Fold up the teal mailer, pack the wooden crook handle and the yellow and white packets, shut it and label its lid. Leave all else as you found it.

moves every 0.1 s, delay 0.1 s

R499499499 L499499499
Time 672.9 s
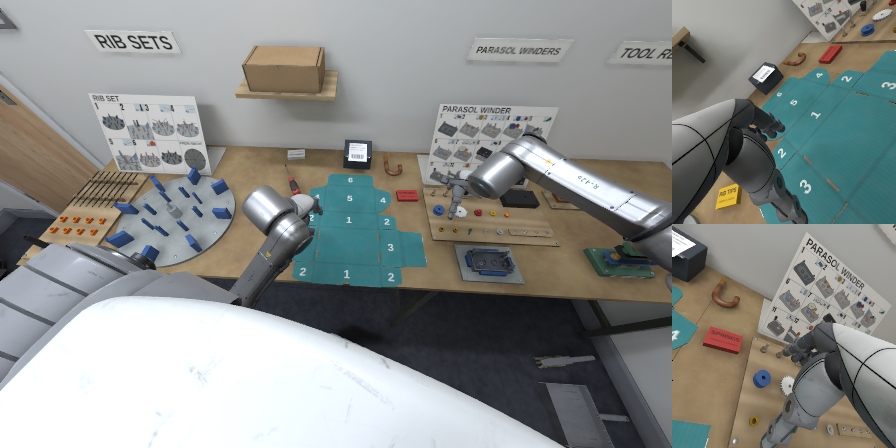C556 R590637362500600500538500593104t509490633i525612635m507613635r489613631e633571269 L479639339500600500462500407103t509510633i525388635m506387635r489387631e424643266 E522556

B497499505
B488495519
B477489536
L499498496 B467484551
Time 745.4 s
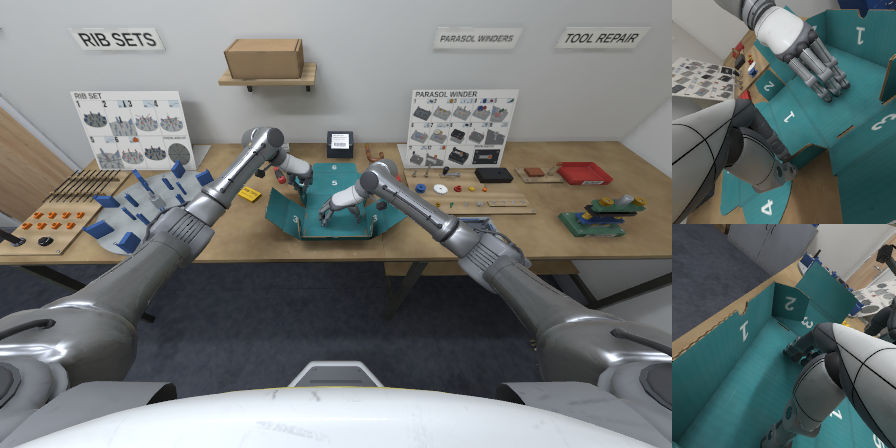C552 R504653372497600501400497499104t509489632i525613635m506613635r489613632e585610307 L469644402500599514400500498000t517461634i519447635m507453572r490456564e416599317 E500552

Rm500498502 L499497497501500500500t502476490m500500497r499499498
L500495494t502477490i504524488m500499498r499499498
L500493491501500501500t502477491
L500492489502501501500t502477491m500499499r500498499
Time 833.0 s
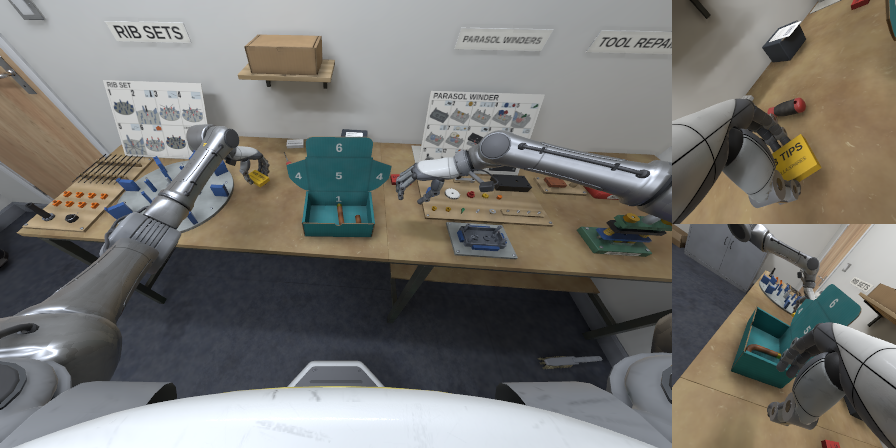C552 R556619367480598505406479527043t514521634i525580635m506581635r488581631e638556289 L425641416500600500439500421045t513481634i525419635m507419635r489419631e400597311 E500552

L502469492500498500500t501488498
L507464481500496500500t501488498
L513471467500494500500t501488498
L518485453500491500500t501488498
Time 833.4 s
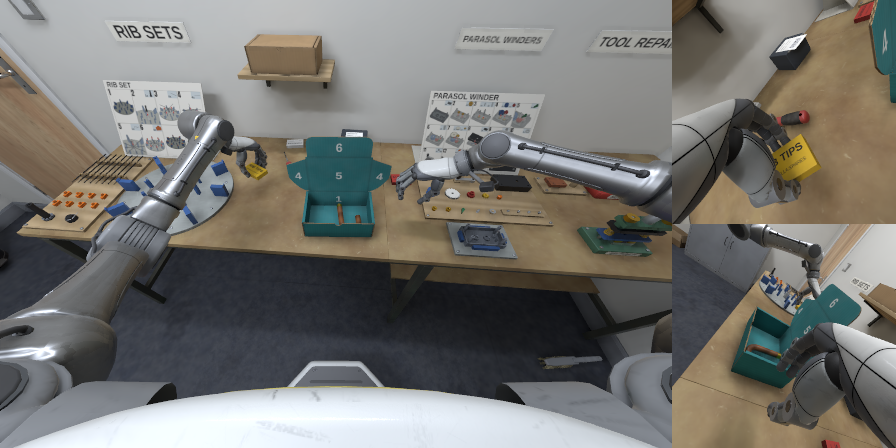C552 R556619367480598505406479527043t514521634i525580635m506581635r488581631e638556289 L427628411500600501443500418045t513481634i525419635m507419635r489419631e396596308 E500552

L521496445499489499500t501488498
L522499444499489499500t501488498i499506499
L527499446499488500500t501488498
L534499450499488500500t501488498
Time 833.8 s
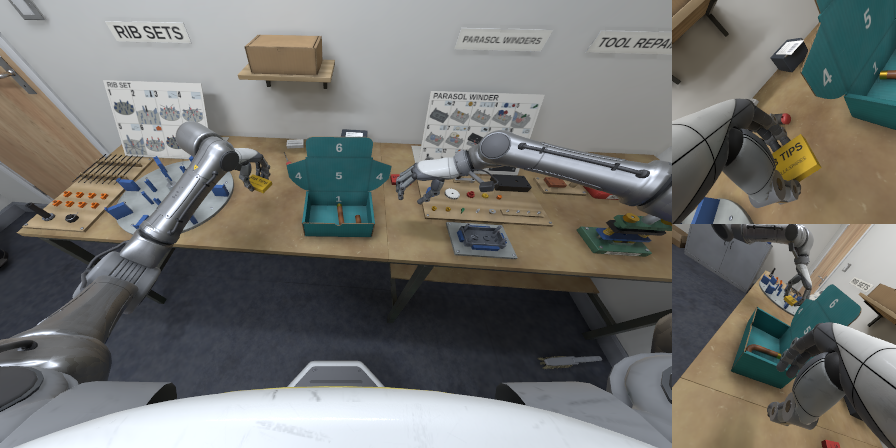C552 R556619367480598505406479527043t514521634i525580635m506581635r488581631e638556290 L436625388500600501457501410045t513481634i525419635m507419635r489419631e390608295 E500552

L543500459499487499500t501488498
L552501471498487499500t501488499i499507499
L557501484498488500500t501488499
L560501495499488500500t501488498
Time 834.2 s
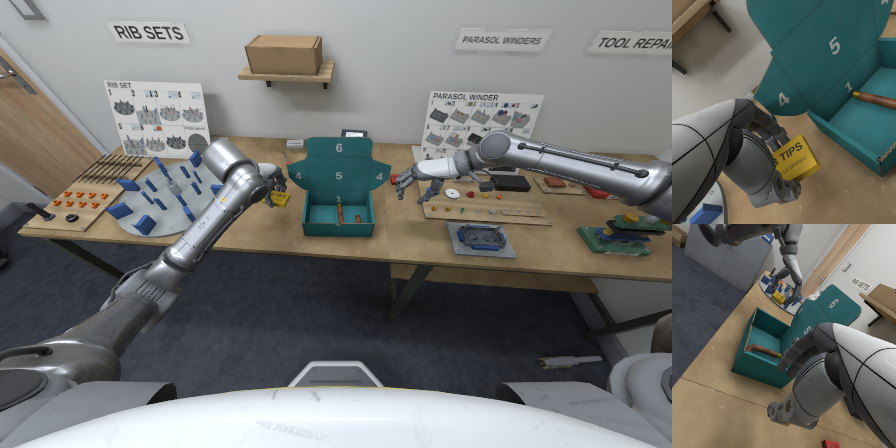C552 R556619367480598505406479527043t514521634i525580635m506581635r488581631e638556290 L455625373500600501475501403045t513481634i524419635m506419635r489419631e397618290 E500552

L560502501500489500500t501488498
L559502502500489500500t501488498
L550508502500491500500t501488498
L536519501500494500500t501488498
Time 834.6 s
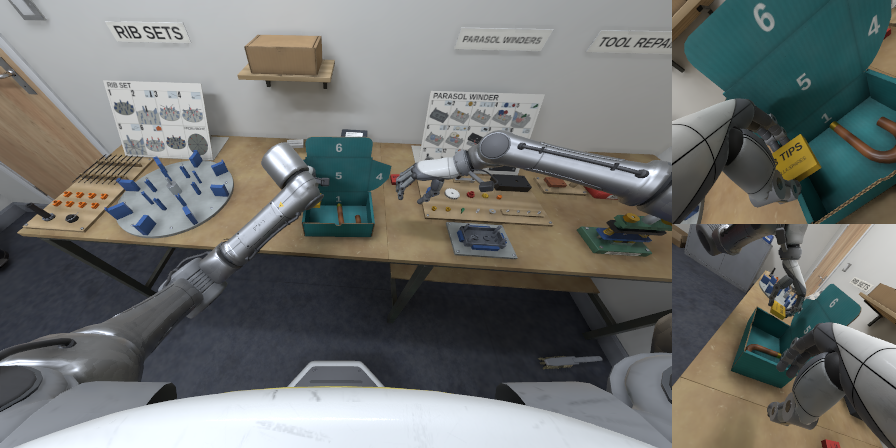C552 R555619367480598505406479527043t514521634i525580635m506581635r488581631e638556290 L481627374500600500492500400045t513481634i524419635m506419635r489419631e419621298 E500552

L520529500500496500500t501488498
L507535500t501488498
L500536499t500488498
L499533499t500488498
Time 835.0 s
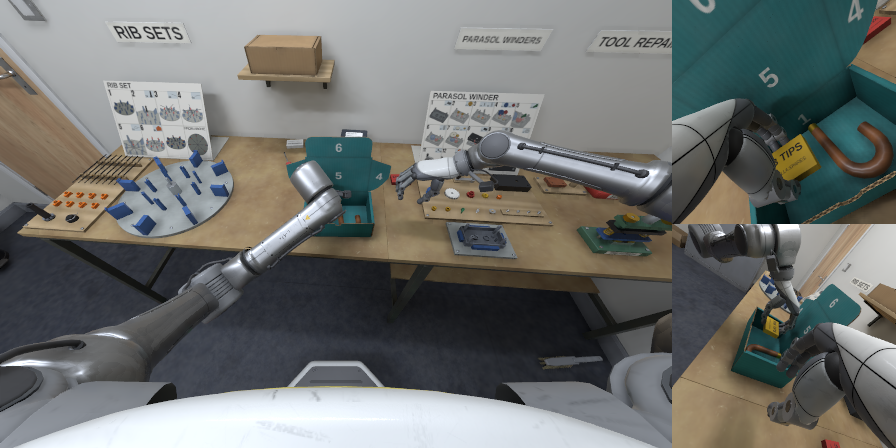C552 R555619367480598505406479527043t514521634i525580635m506581635r488581631e638556290 L489640374499600500497500400045t513481634i524419635m506419635r489419631e428624296 E500552

L499528499t500488498
L499519499t500488498
L499511499t500494500i500503500m500502500r500501500
Lt500499500i500501500m500501500r500500501
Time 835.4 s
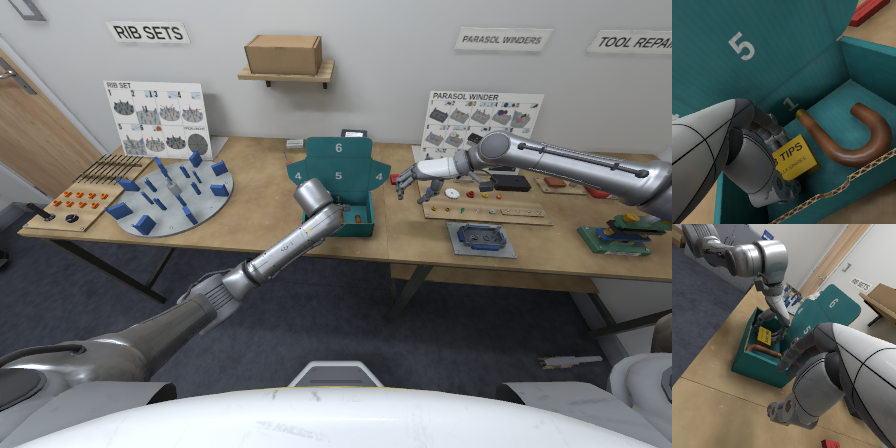C552 R555619367480598505406479527043t514521634i525580635m506581635r488581631e638556290 L489651374500600500497500400045t513481634i524419635m506419635r489419631e427628291 E500552

Lt500501500i500499500m500499500r500499500
hold
Lt500500499i500499500m500499500r500498499
Lt500501500i500499500m500498500r500498500
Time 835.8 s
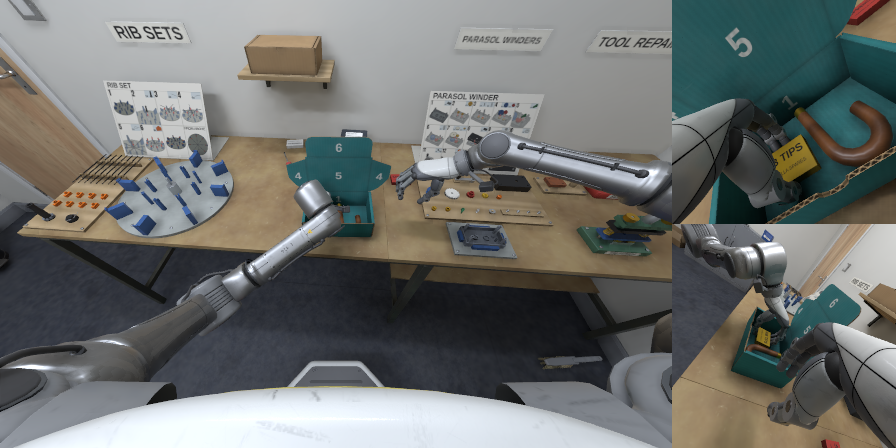C552 R555619367480598505406479527043t514521634i525580635m506581635r488581631e638556290 L489651374500600500497500400049t513483634i525418635m506418635r489418631e427628291 E500552

Lt499503500i500497500m500496500r500496500
Li500497500
Lr500497500
hold
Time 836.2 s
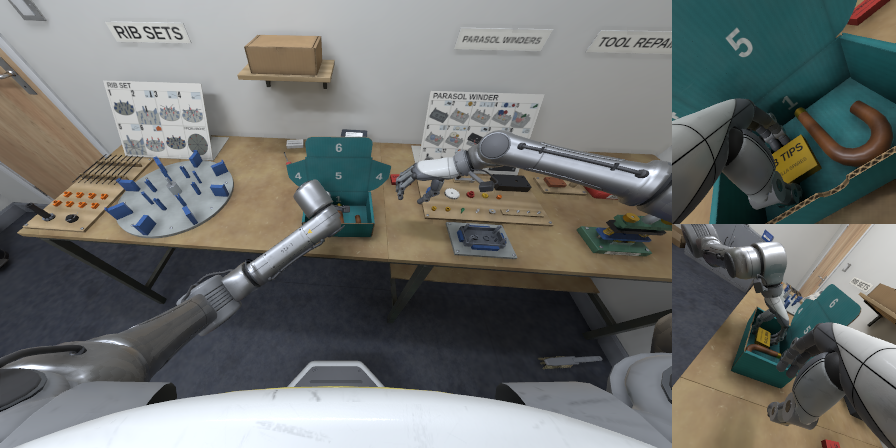C552 R555619367480598505406479527043t514521634i525580635m506581635r488581631e638556290 L489651374500600500497500400055t513485634i525415635m507414636r489413631e427628291 E500552

Li500499500
hold
hold
Lt500499500
hold
L498500499
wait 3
L500486499
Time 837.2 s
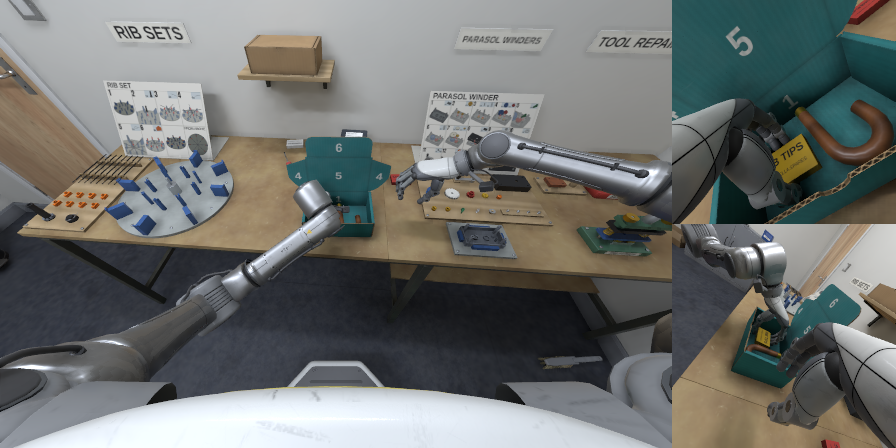C552 R555619367480598505406479527043t514521634i525580635m506581635r488581631e638556290 L489652374500600500497500400055t513485634i525414635m507414636r489413631e427628291 E500552

L500472499e500491512
L499460500
L497454499
L486456499
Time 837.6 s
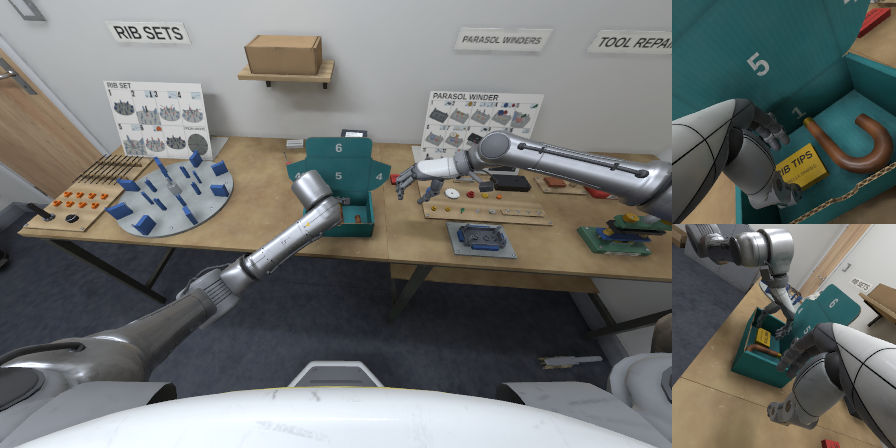C552 R555619367480598505406479527043t514521634i525580635m506581635r488581631e638556290 L489641374500600500497500400055t513485634i525414635m507414636r489413631e427626294 E500552

L472463498
L456477498
L446490498e463498492
L442496501e460497489
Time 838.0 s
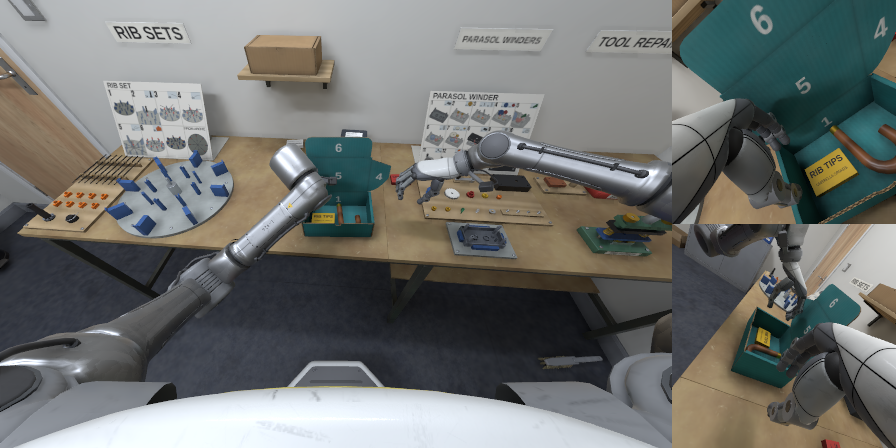C552 R555620367480598505406479527043t514521634i525580635m506581635r488581631e637556290 L477626374500600500497500400055t513485634i525414635m507414636r489413631e421622297 E500552

L443497507e463494490
L447496517
L451497526
L458497533
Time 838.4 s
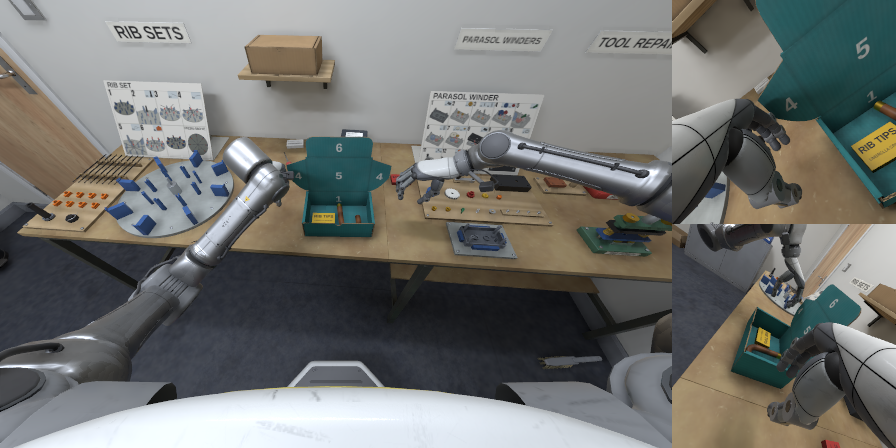C552 R556619367480598506406479527043t514521634i525580635m506581635r488581631e638556290 L453625378500600500497500400055t513485634i525414635m507414636r489413631e405619294 E500552

L463496535
L471496531
L478497524
L488498513
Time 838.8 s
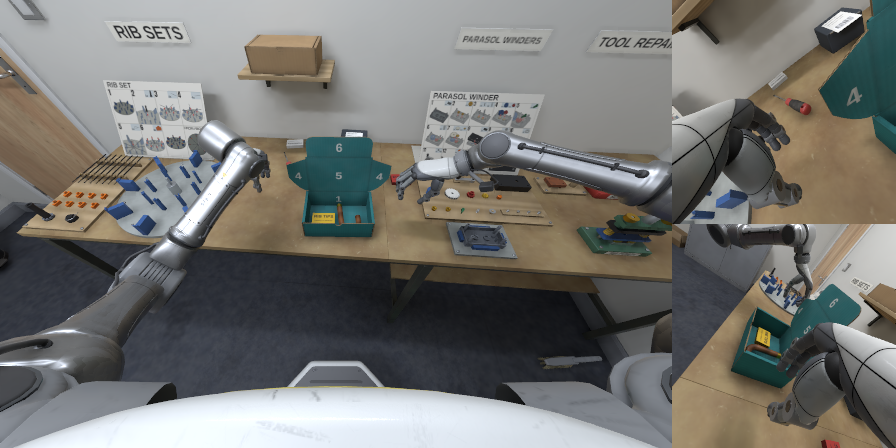C552 R556619367480598505406479527043t514521634i525580635m506581635r488581631e638556290 L437624392500600499497499400055t513485634i525414635m507414636r489413631e399612297 E500552

hold
hold
hold
hold
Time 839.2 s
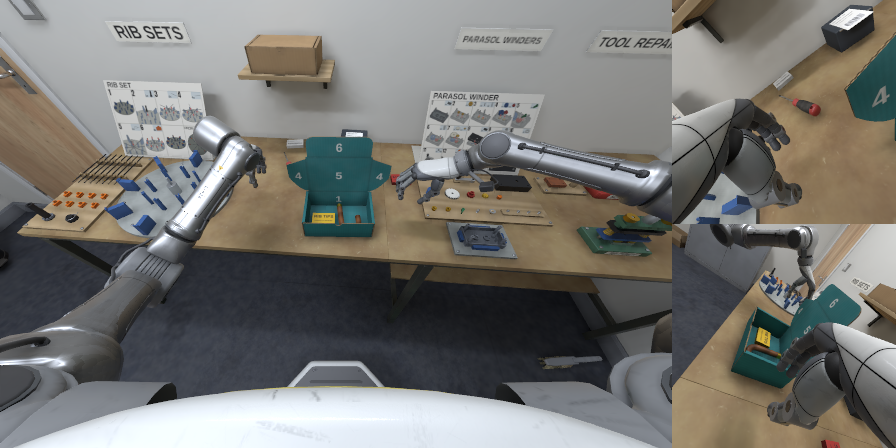C552 R556619367480598505406479527043t514521634i525580635m506581635r488581631e638556290 L434623396500600500497500400055t513485634i525414635m507414636r489413631e399611299 E500552

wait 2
L500500499
hold
L500499499
hold
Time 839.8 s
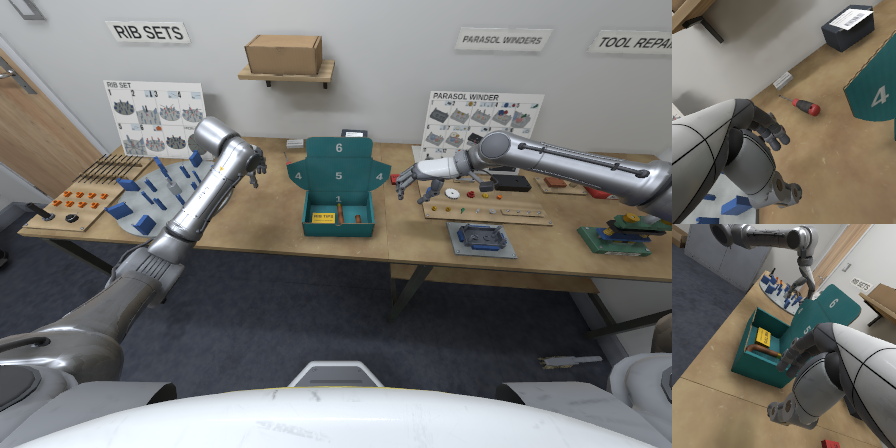C552 R556619367480598505406479527043t514521634i525580635m506581635r488581631e638556290 L434624396500600500497500400055t513485634i525414635m507414636r489413631e399611299 E500552

hold
B502503497
B507510489
B515520477
B523531466
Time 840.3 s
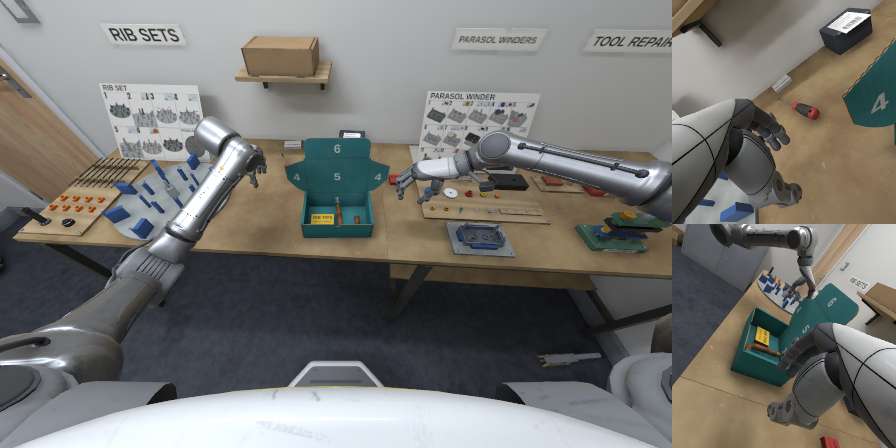C552 R555619368480598506406479527043t514521634i525580635m506581635r488581631e637556291 L434623396500600500497500400055t513485634i525414635m507414636r489413631e398611298 E500552

B529539457
B534545450
B536548446
B537549444
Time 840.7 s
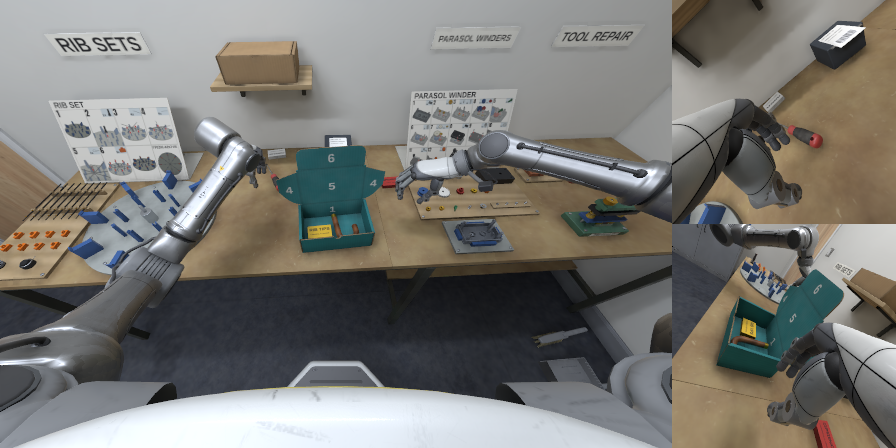C552 R555619367480598505406479527043t514521634i525580635m506581635r488581631e639556291 L434624396500600500497500400055t513485634i525414635m507414636r489413631e400611295 E500552

B536547446
B534543451
B528537458
B521529468
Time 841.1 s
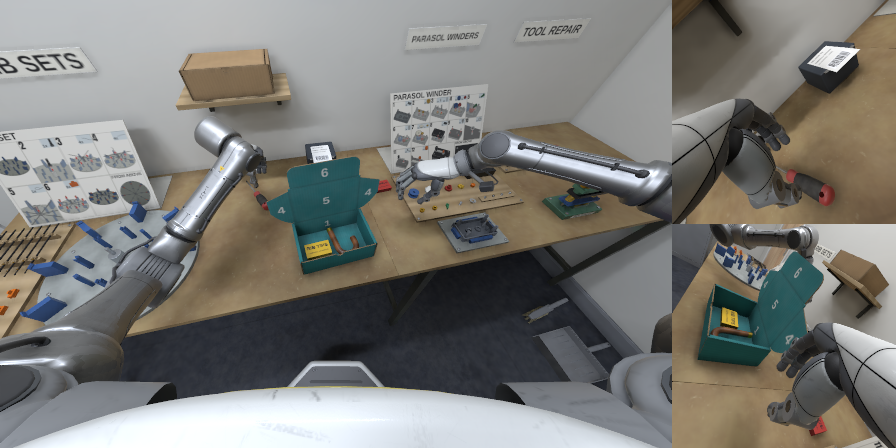C552 R556619367480598505406480527043t514521634i525580635m506581635r488581631e640556290 L435624396500600500497500400055t513485634i525414635m507414636r489413631e401611296 E500552

B514519479
B506508490
hold
hold
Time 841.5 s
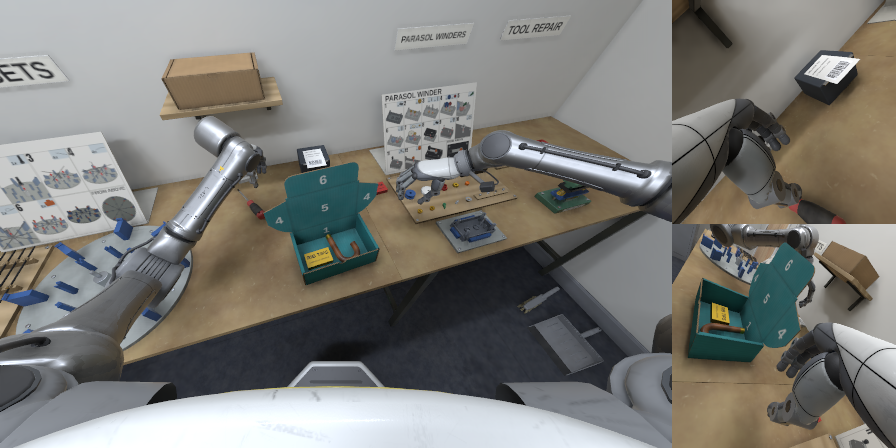C552 R556619367480598505406480527043t514521634i525580635m506581635r488581631e639555289 L435624395500600500497500400055t513485634i525414635m507414636r489413631e400611298 E500552

hold
hold
hold
hold
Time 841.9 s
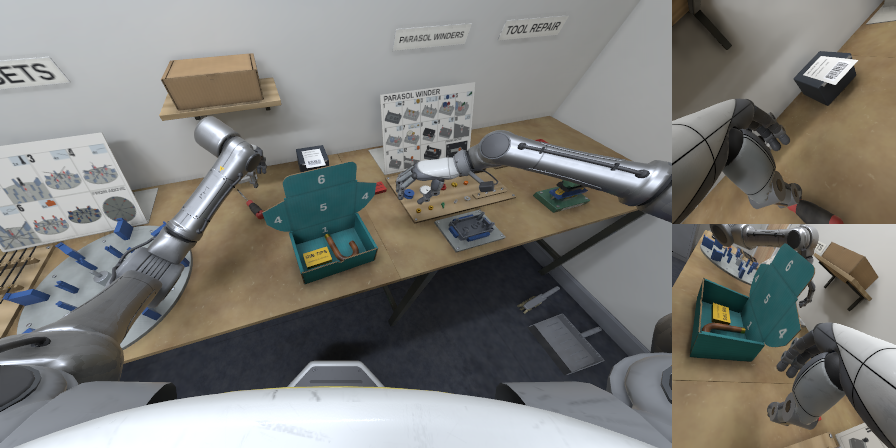C552 R556619367480598505406479527043t514521634i525580635m506581635r488581631e638556290 L434624396500600500497500400055t513485634i525414635m507414636r489413631e399611299 E500552

hold
hold
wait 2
Lt500502501i500496501m500504498r500501500
Lt498510501i497488501m499519489r499514495
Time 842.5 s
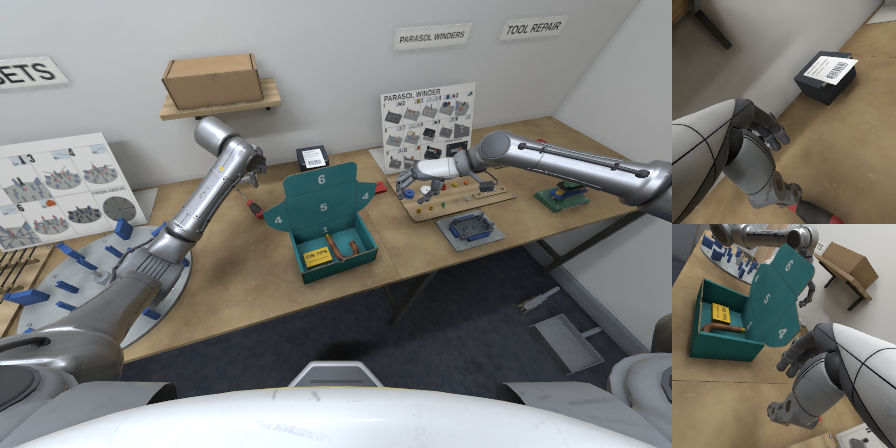C552 R556619367480598505406479527043t514521634i525580635m506581635r488581631e638556290 L435624396500600500497500400055t513485634i525414635m507414636r489413631e399611299 E500552

Lt497518500i494481500m499534470r499533480
Lt497521498i494480498m500532453r500541454
Lt498515498i495487498m501518460r501527450
Lt499508499r501508465
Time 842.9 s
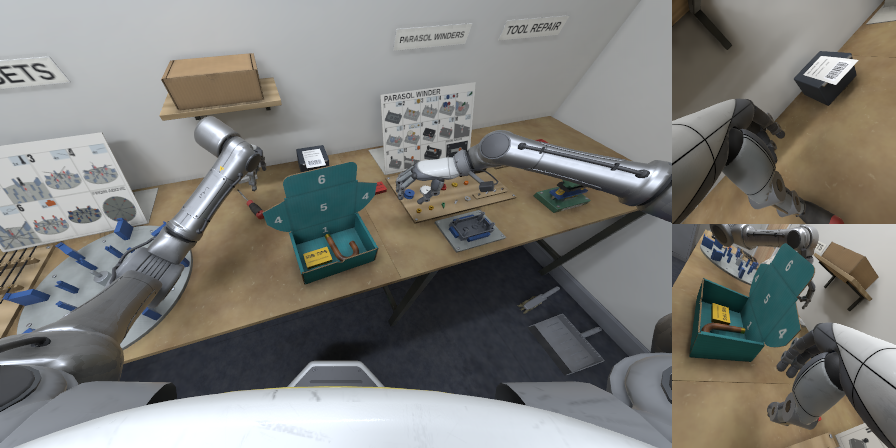C552 R556619367480598505406479527043t514521634i525580635m506581635r488581631e638556290 L435623396500600500497500400064t510502634i519394636m506448603r488448607e399611299 E500552

Lm501500492r501500486
Lr501499495
L499499499500501500500m500500499r500500498
L497500501502505502500
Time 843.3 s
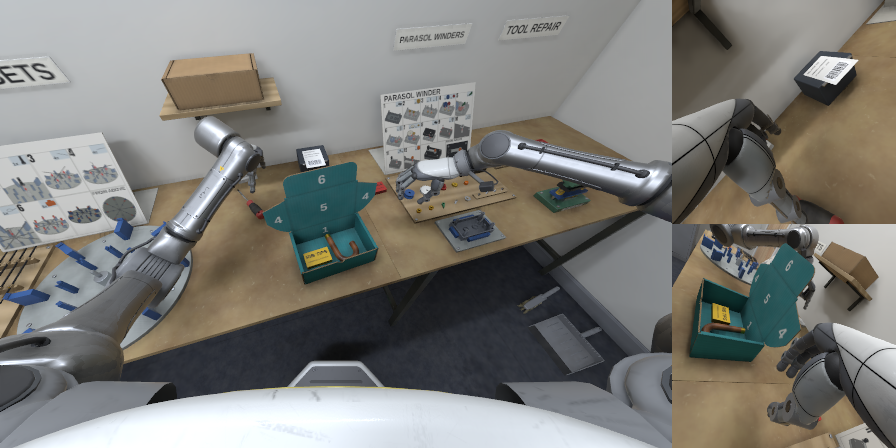C552 R556619367480598505406479527043t514521634i525580635m506581635r488581631e638556290 L435623396500600500497500400073t509510633i517388634m507453580r489457572e399611299 E500552

L494500503504511505500t500499500i499501500
L491501505505518508500
L489502506507522510500t500498500
L487502507508524512500i500501501
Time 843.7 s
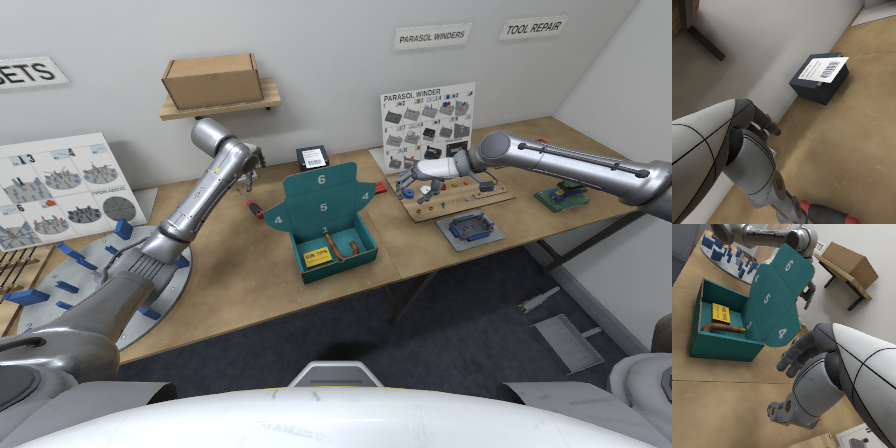C552 R556619367480598505406479527043t514521634i525580635m506581635r488581631e638556290 L432624398493600505481504402071t509509633i516389635m507453580r489457571e395609298 E500552

L487502508508526512500t500498501i500502501
L486502508508527512500
L485503508508527512500t500498500
L486503507508527512500t500499500
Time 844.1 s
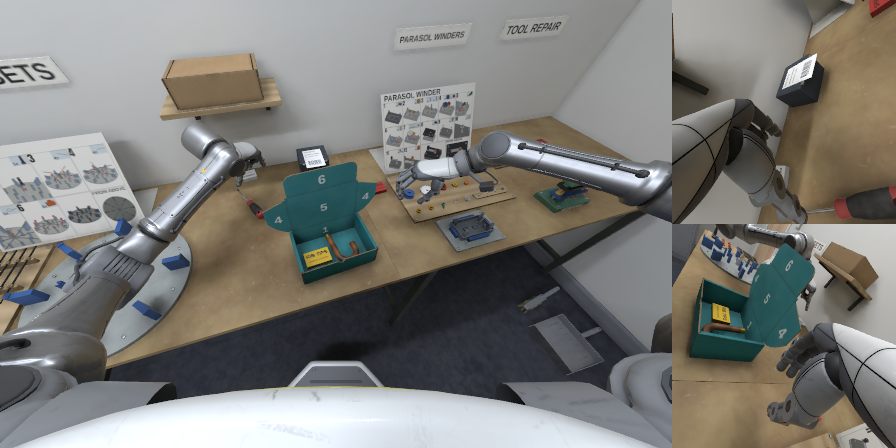C552 R556619367480598505406479527043t514521634i525580635m506581635r488581631e638556290 L426625402479595522444507417069t509507634i516391635m507453580r489457571e386604295 E500552

L485504509508527512500t500495501i501505501m500500498r500500499
L482512519507524510500t500499500i500501500m501500500r501500500
L480520530506519508500t500498500i500501500m501500500
L482525535504512505500t500494500i500504501m500500499r500500499
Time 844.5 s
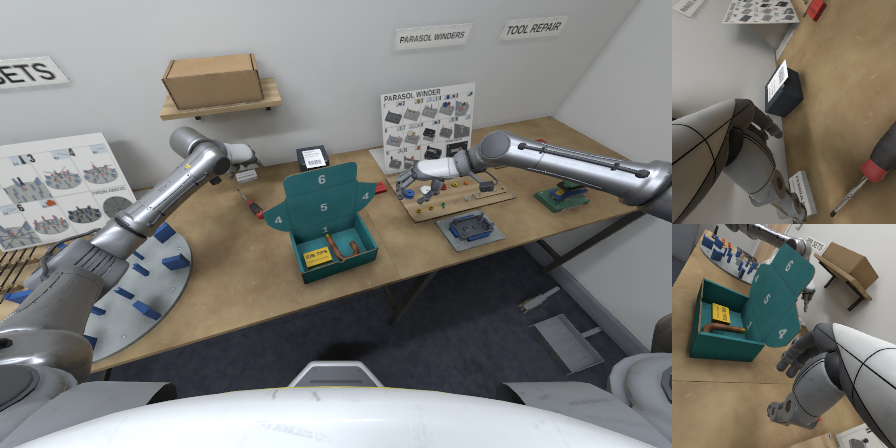C552 R556619367480598506406479527043t514521634i525580635m506581635r488581631e638556290 L419628409476588542416502446063t510503635i516395636m507453579r489457571e379596296 E500552

L485526535t500502500i500499500m499500500r499500500
L489521528t500503499i500499499
L494515519i500498499m500500501r500500501
L497507509
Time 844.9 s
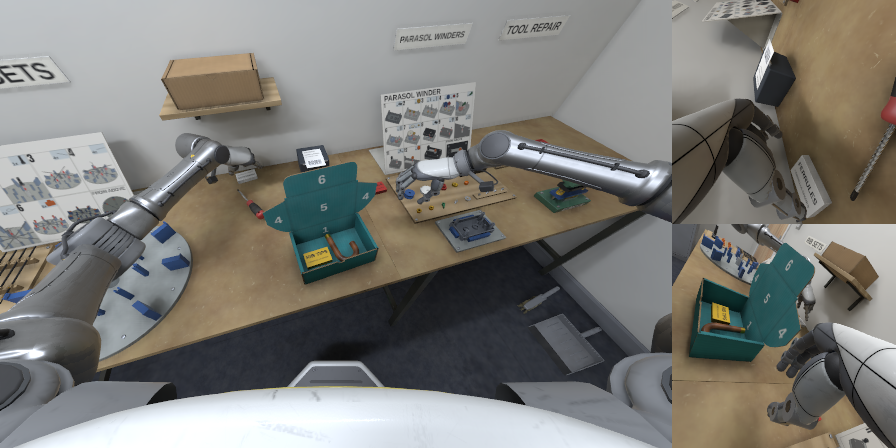C552 R556619367480598505406479527043t514521634i525580635m506581635r488581631e638556289 L412639424477585547410500456064t510504634i516394636m506453580r489457571e387592304 E500552

hold
hold
hold
L494505499501502499500
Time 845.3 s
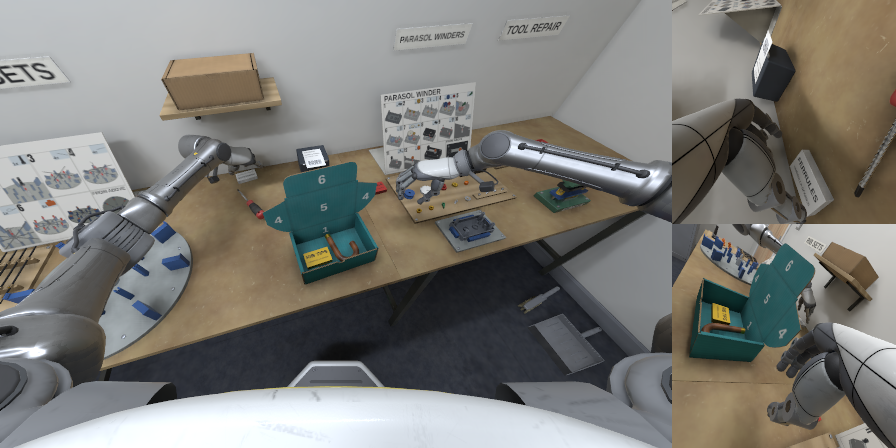C552 R556619367480598506406479527043t514521634i525580635m506581635r488581631e638556289 L411641427476585547411500455065t510505633i516394635m507453580r489457571e389592307 E500552

L488510499502503497500t500499500
L489513501502502497500
L493514504t500498500i500501500
L496514507t500499500
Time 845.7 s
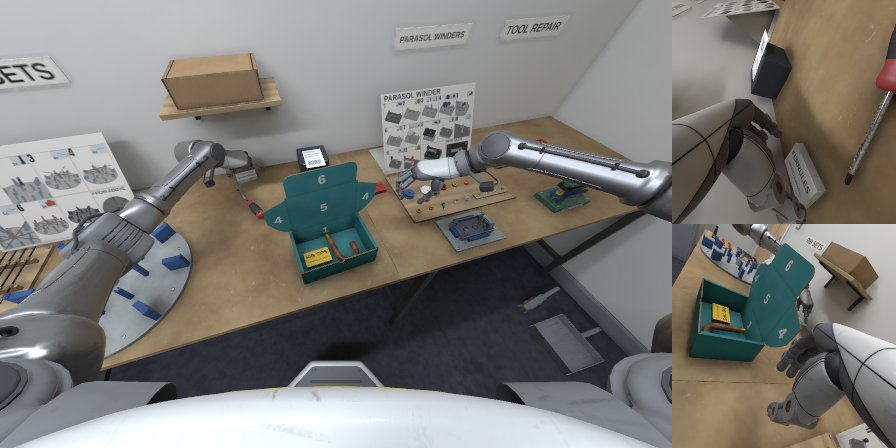C552 R556619367480598505406479527043t514521634i525580635m506581635r488581631e638556289 L408645427480585550409504458064t510504633i516394635m507453580r489457571e390593307 E500552

L496514508500500500500t500499500i500501500
L498512507
L497510506
L498505503
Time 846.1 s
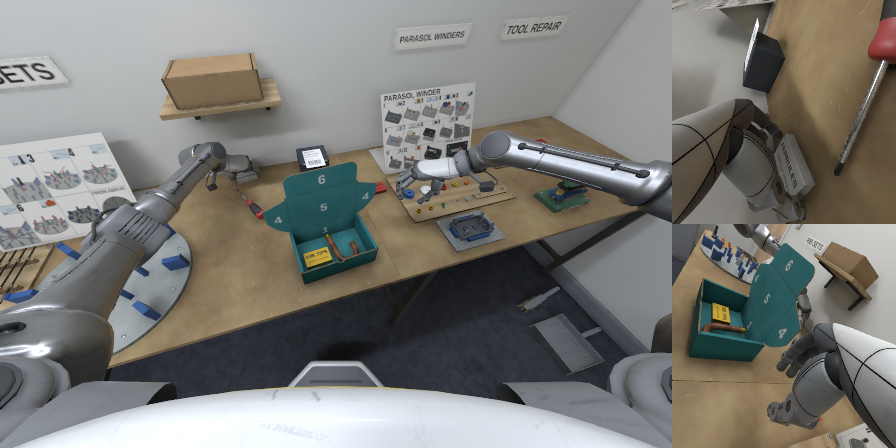C552 R556619367480598505406479527043t514521634i525580635m506581635r488581631e638556289 L406652431481585550409504458062t510503634i516395635m507453580r489457571e397592312 E500552

hold
hold
Lt500497500i500502500
Lt501494500i500505500
Lt501491500i500508500
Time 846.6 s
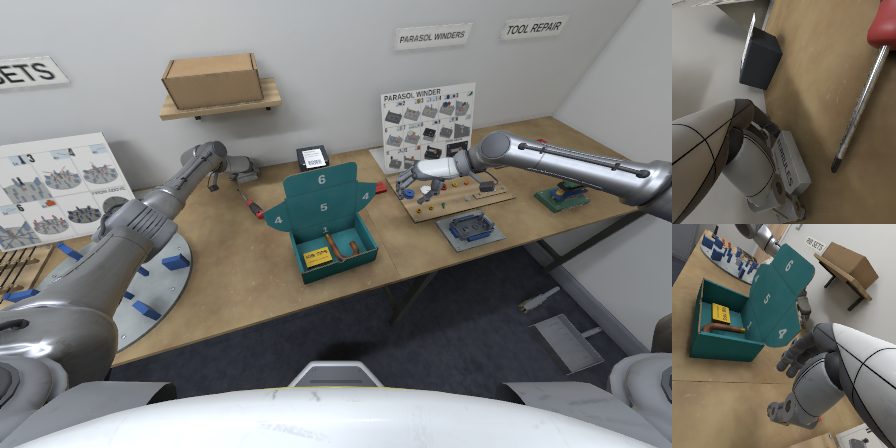C552 R556619367480598505406479527043t514521634i525580635m506581635r488581631e638556289 L406654432481585550409504458061t510502634i516396635m507453580r489457571e400591314 E500552

Lt501494500i500509500
Lt501494501i500505500
Li500501500
Lt500491501i500505501m500500499r500500499
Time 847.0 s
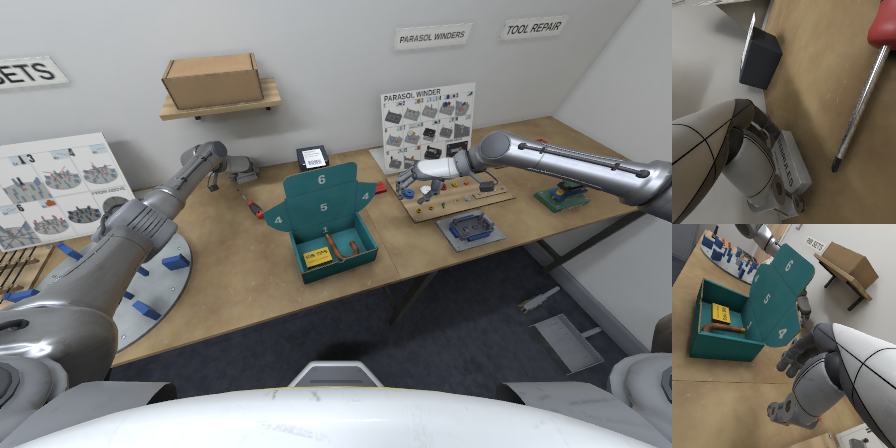C552 R556619367480598505406479527043t514521634i525580635m506581635r488581631e638556289 L406653432481585550409504458052t511496634i516403635m507453580r489457571e400591314 E500552

Lt501487500i501510501m500500496r500500497
L501498497t501486500i501512501
L502494495t500487500m500500497r500500497
L503488492t500488500i500512500m500500497r500500497
L504481488t500488500m500500497r500500497
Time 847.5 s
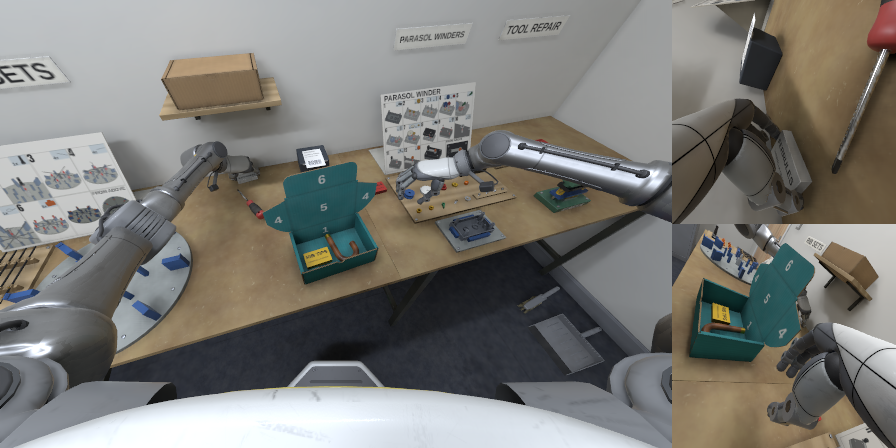C552 R556619367480598505406479527043t514521634i525580635m506581635r488581631e638556289 L406653431481585550409504458049t511494634i517403636m507453576r489457568e398591313 E500552

L504477485t500488500m500500497r500500497
L505477485t500488500m500500497r500499497
L505480487t500488500m500500497r500499497
L503488492t500488500m500500497r500499497
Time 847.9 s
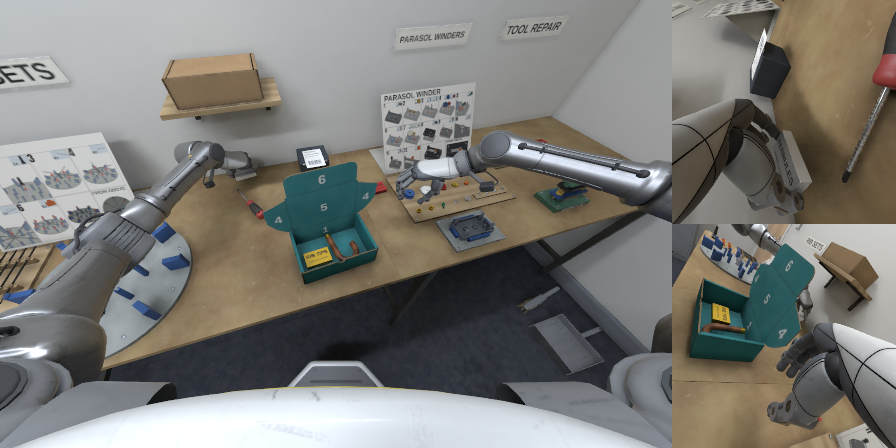C552 R556619367480598505406479527043t514521634i525580635m506581635r488581631e638556289 L408644426480584550409504458049t511494634i516404636m507453572r489456564e389593306 E500552

Lt500488500m500499497r500499498
Lt500488500
Lt500488500r500498499
L501497497t500488500m500499499
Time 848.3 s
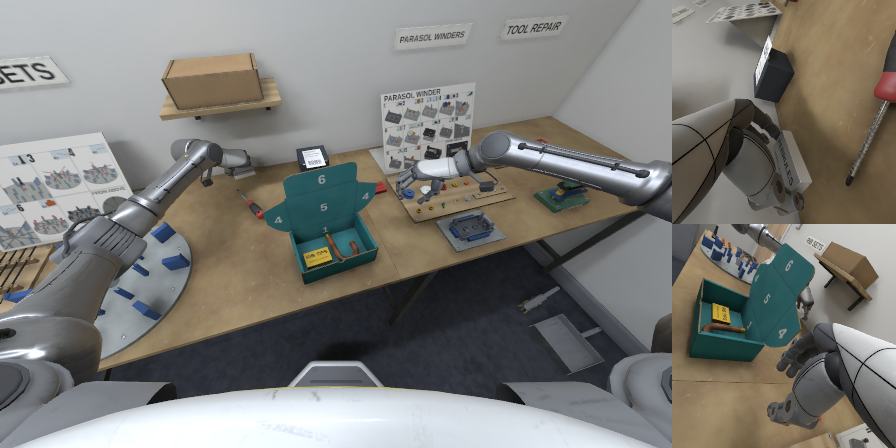C552 R556619367480598505406479527043t514521634i525580635m506581635r488581631e638556289 L409641425481585550409504458050t511494634i516404636m507452568r489455561e387593304 E500552

L504490488t500488500
L508482477t500488500
L512474466t500488500
L515470458t500488500
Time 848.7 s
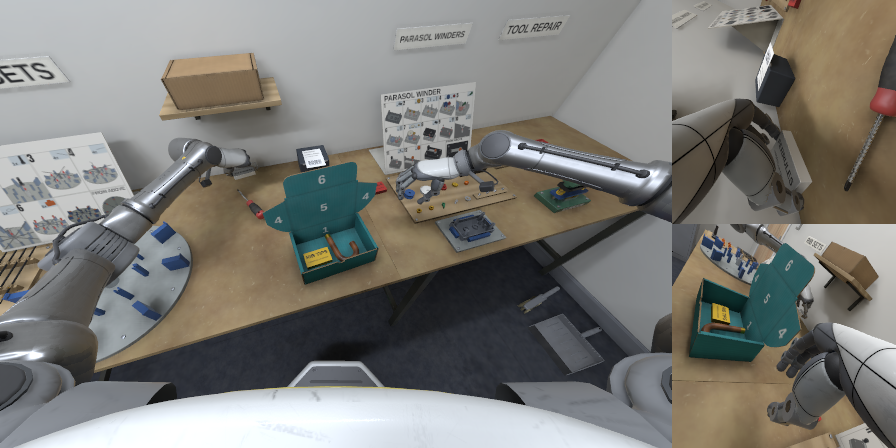C552 R556619367480598505406479527043t514521634i525580635m506581635r488581631e638556289 L410637420481585550409504458050t511494634i516404636m507451568r489453560e382593300 E500552

L520473451t500488500
L524479447t500488500
L526486447t500488500
L526492449t500488500
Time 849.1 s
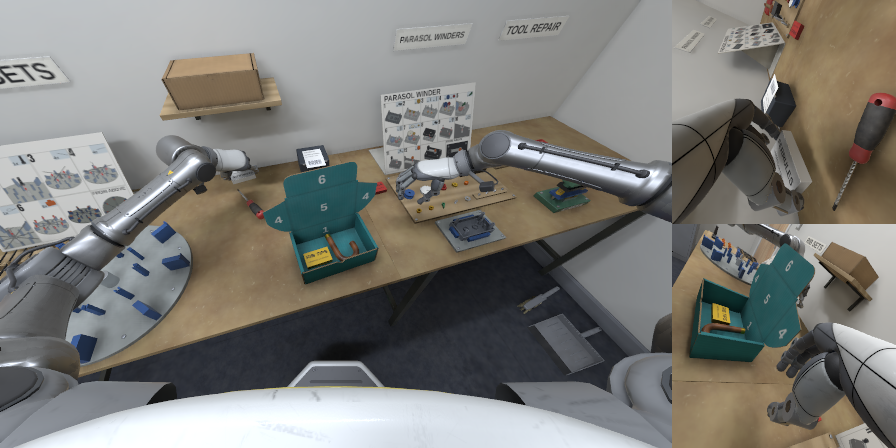C552 R556619367480598505406479527043t514521634i525580635m506581635r488581631e638556290 L419626400480584550409504458050t511494634i516404636m507451568r489453560e371595287 E500552

L523495456t500488500
L518496466t500488500
L510497481t500488500
Lt500488500
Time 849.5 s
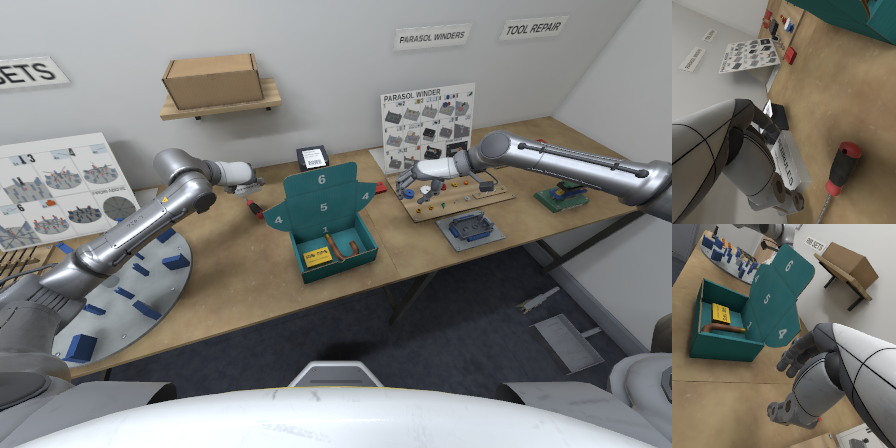C552 R556619367480598505406479527043t514521634i525580635m506581635r488581631e638556290 L429624381481584550409504458050t511494634i516404636m507451568r489453560e367599277 E500552

L500500499t500488500
Lt500488500
Lt500488500 B500499501
Lt500488500 B496494507
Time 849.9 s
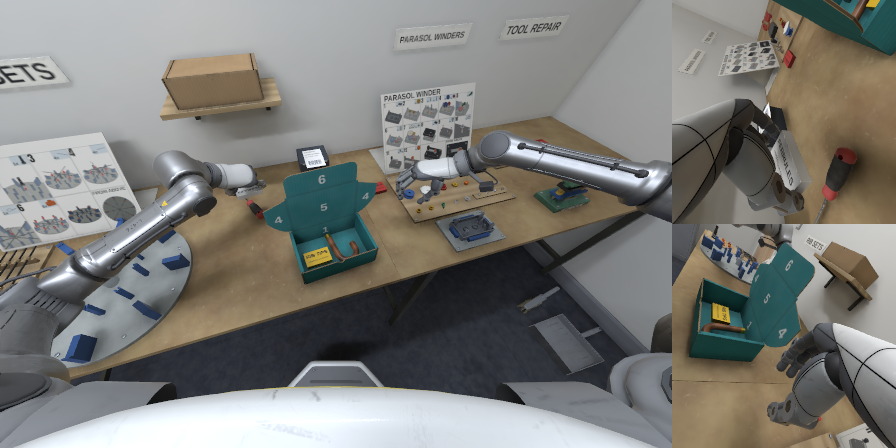C552 R556619367480598505406479527043t514521634i525580635m506581635r488581631e638556290 L429624380481585550409504458050t511494634i516404636m507451568r489453560e367599276 E500552

Lt500488500 B489485518
Lt500488500 B481474531
Lt500488500 B474464542
Lt500488500 B469457551
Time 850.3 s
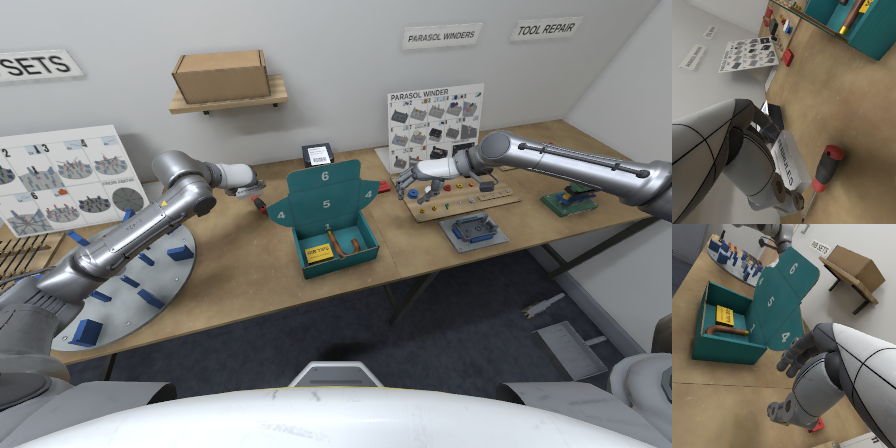C552 R556619367480598505406480527043t514521634i525580635m506581635r488581631e639555288 L430624379481585549409504458050t511494634i516404636m507451568r489453560e368599275 E500552

Lt500488500 B466452556
Lt500488500 B466449559
Lt500488500 B466450559
Lt500488500 B468454555
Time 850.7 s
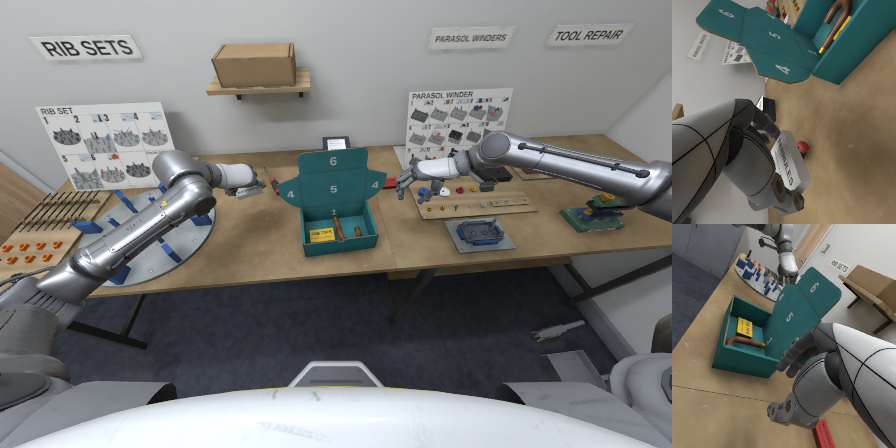C552 R556619367480598506406479527043t514521634i525580635m506581635r488581631e638556290 L429624380481585550409504458050t511494634i516404636m507451568r489453560e367599277 E500552

Lt500488499 B472460547
Lt500488499 B478467538
Lt500488500 B484477527
Lt500488500 B491489514
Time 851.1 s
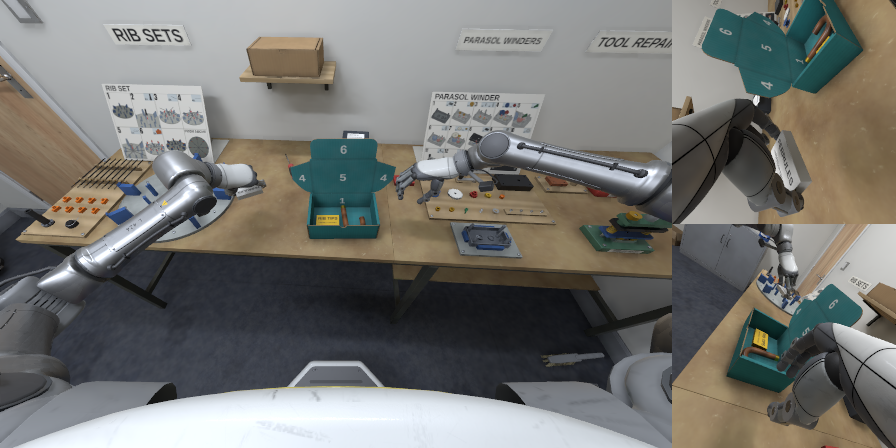C552 R555619368480598506406479527043t514521634i525580635m506581635r488581631e637556291 L429623381481585550409504458050t511494634i516404636m507451568r489453560e367599277 E500552

Lt500488500
Lt500488500
Lt500488500
Lt499488500
